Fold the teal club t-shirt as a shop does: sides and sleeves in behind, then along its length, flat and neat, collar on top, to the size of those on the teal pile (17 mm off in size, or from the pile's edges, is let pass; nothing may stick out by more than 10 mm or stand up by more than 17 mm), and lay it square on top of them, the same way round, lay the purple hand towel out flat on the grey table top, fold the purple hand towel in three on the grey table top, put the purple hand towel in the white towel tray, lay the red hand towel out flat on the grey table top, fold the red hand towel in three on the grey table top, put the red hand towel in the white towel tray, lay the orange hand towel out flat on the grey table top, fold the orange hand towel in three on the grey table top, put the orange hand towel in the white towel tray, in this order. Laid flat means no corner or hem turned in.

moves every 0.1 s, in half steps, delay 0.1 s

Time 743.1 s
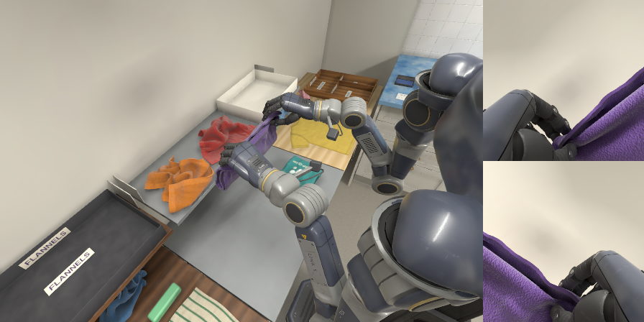C544 R515605409428565524439424520005t517540622i521560626m504560625r487555622l473557609e613656387 L489605369450564558543577452004t517459622i521440626m504440626r487446621l473444609e542655285

R510498508 B496462500
B496456500
B495451500
B495446500
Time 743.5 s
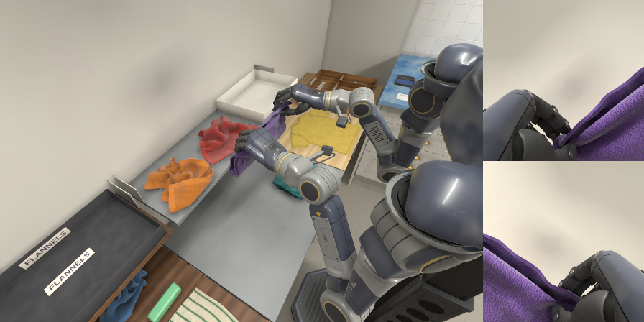C544 R526604423427564524439423520005t517540622i521560626m504560625r487555622l473557609e625656402 L500604382449564557543576452004t517459622i521440626m504440626r487446621l473444609e554655300

B494441500
B494438500
B494437500
B494436500
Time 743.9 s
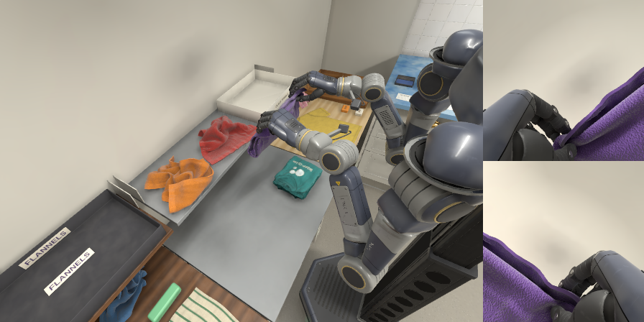C544 R545604446427564524439423520005t517540622i521560626m504560625r487555622l473557609e642656423 L519604405449564557543577452004t517459622i521440626m504440626r487446621l473444609e571655321

B494435500
B494436500
B494439500
B494442500
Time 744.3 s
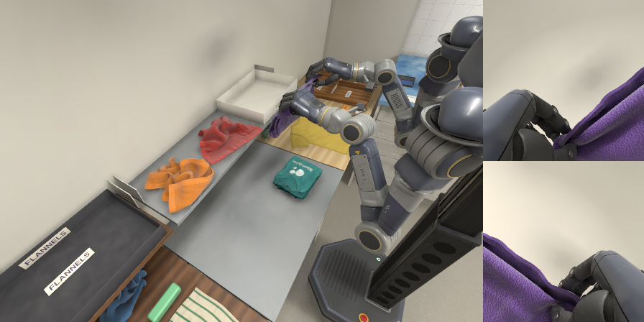C544 R561604466427564524439423520005t517540622i521560626m504560625r487555622l473557609e659656445 L535604425449564557543576452004t517459622i521440626m504440626r487446621l473444609e589655343

B495446500
B495451500
B496456500
B496462500
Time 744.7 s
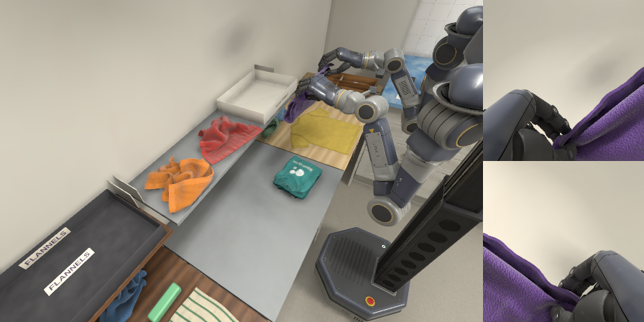C544 R576604484427564524439423520005t517540622i521560626m504560625r487555622l473557609e674656463 L550604444449564557543576452004t517459622i521440626m504440626r487446621l473444609e603655360

B497470501
B498478500
B499486500
B499493500
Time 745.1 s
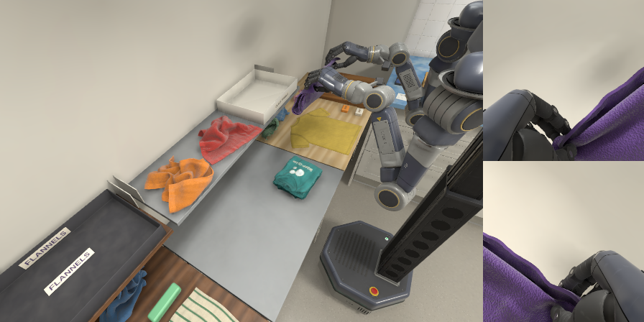C544 R584604494427564524439423520005t517540622i521560626m504560625r487555622l473557609e680656471 L558604454449564557543576452004t517459622i521440626m504440626r487446621l473444609e609655368

hold
hold
hold
hold
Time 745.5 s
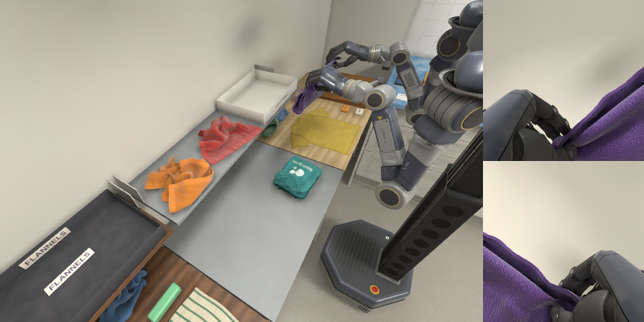C544 R583604493427564524439424520005t517540622i521560626m504560625r487555622l473557609e680656471 L557604453449564557543576452004t517459622i521440626m504440626r487446621l473444609e610655369

hold
hold
hold
hold
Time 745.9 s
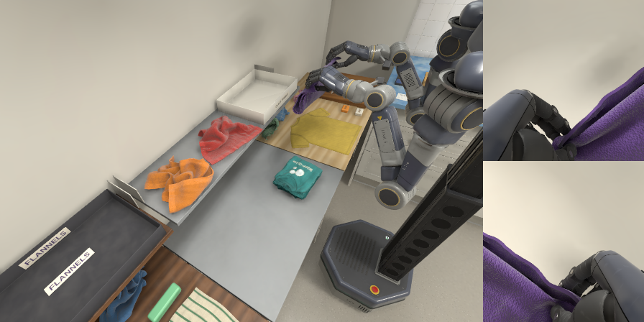C544 R584604494427564524439423520005t517540622i521560626m504560625r487555622l473557609e680656471 L558604454449564557543576452004t517459622i521440626m504440626r487446621l473444609e610655369

hold
R480478512 L480478512e426484506
R458456528 L456456528e366464516
R446452536 L444450538
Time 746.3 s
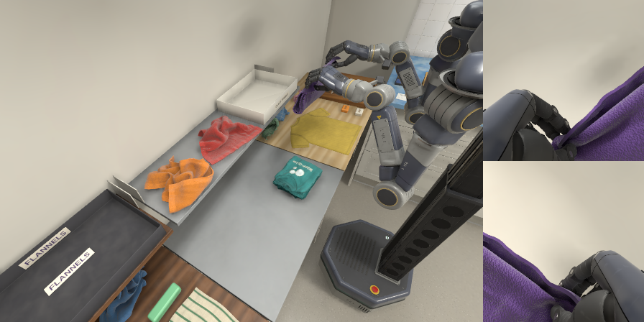C544 R581601495427564524439423520005t517540622i521560626m504560625r487555622l473557609e674652486 L555601455449564557543577452004t517459622i521440626m504440626r487446621l473444609e595651370

R444458538 L442458538
R448464536 L446464534
R452470532 L450472532
R448480532 L448482532
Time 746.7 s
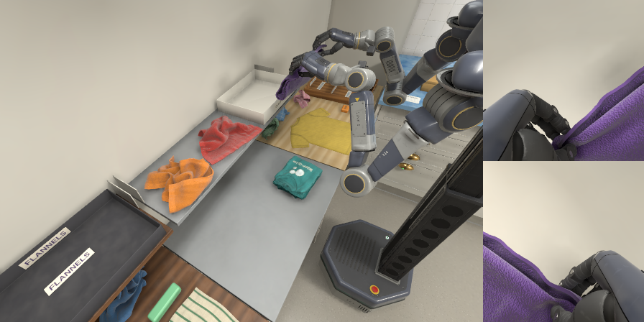C544 R568593504428565524438424520005t517540622i521560626m504560625r487555622l473557609e663643502 L541593464450565557543576452004t517459622i521440626m504440626r487446621l473444609e577641375

R444490538 L442490536
R438496542 L436496542
R434498546e474470526 L432498544e468470514
R432498546e472468526 L432498544e468468514
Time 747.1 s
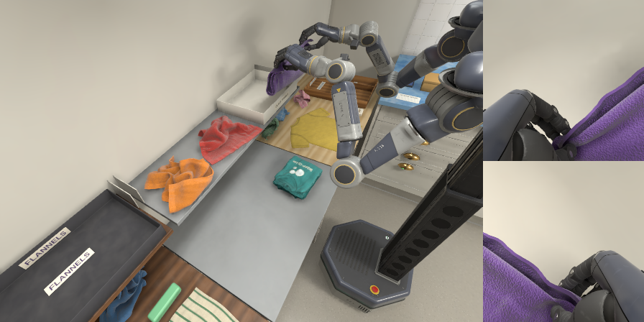C544 R554591513428565524439424520005t517540622i521560626m504560625r487555622l473557609e656636508 L528591473450565557543576452004t517459622i521440626m504440626r487446621l473444609e569635379

R436498544e470468520 L434498544e472468518
R440496542e470470516 L438498540
R442498540e470468514 L442498538
R440502540e468468512 L440500538500500502500
